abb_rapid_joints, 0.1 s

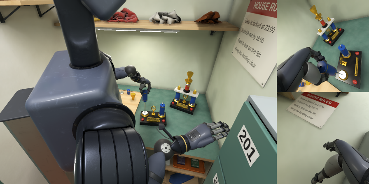R joints -11 13 -38 128 -70 -45 63, 469 -83 1138, 84 -2 -54, 54 -2 84, 96, tips 15 -12 123, 21 106 124, 4 106 125, -13 107 122, -28 104 102. L joints -36 46 27 132 32 -70 37, 361 431 1040, 1 0 -100, -94 -35 -1, 29, tips 14 -23 124, 24 -67 125, 7 -68 125, -10 -43 55, -22 -42 51. Torso joints 879. Base. Camera 78 -361 1602, 24 80 -55, 96 -29 -1
T_ROB_R: MoveAbsJ [-10.6,12.7,-38.3,128.3,-70.1,-45.0,63.2], vmax, fine, tool0;
T_ROB_R: g_MoveTo 96.0;
T_ROB_R: Set_thumb [15.0,-12.1,123.0];
T_ROB_R: Set_index [21.1,105.7,124.2];
T_ROB_R: Set_middle [4.0,106.4,125.3];
T_ROB_R: Set_ring [-12.5,106.7,121.6];
T_ROB_R: Set_little [-28.2,104.4,102.2];
T_ROB_L: MoveAbsJ [-35.8,46.3,27.1,131.8,31.5,-69.7,37.1], vmax, fine, tool0;
T_ROB_L: g_MoveTo 29.3;
T_ROB_L: Set_thumb [14.1,-23.1,124.0];
T_ROB_L: Set_index [24.0,-66.8,125.2];
T_ROB_L: Set_middle [6.6,-67.9,125.0];
T_ROB_L: Set_ring [-10.1,-43.2,55.5];
T_ROB_L: Set_little [-22.1,-42.2,50.5];
Set_torso [878.7];
Set_base [0.0,0.0,0.0];

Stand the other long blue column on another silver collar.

T_ROB_R: MoveAbsJ [-10.7,12.7,-38.3,128.3,-70.2,-45.0,63.2], vmax, fine, tool0;
T_ROB_R: Set_thumb [14.9,-12.0,123.1];
T_ROB_R: Set_index [21.1,105.6,124.3];
T_ROB_R: Set_middle [3.9,106.3,125.3];
T_ROB_R: Set_ring [-12.6,106.7,121.6];
T_ROB_R: Set_little [-28.2,104.3,102.2];
T_ROB_L: MoveAbsJ [-35.3,45.5,25.3,131.2,30.1,-68.7,37.4], vmax, fine, tool0;
T_ROB_L: g_MoveTo 14.5;
T_ROB_L: Set_thumb [15.4,-38.9,120.2];
T_ROB_L: Set_index [22.9,-60.0,123.4];
T_ROB_L: Set_middle [5.6,-60.9,123.0];
T_ROB_L: Set_ring [-10.2,-43.4,55.4];
T_ROB_L: Set_little [-21.8,-42.2,50.5];
Set_base [0.0,0.1,0.0];
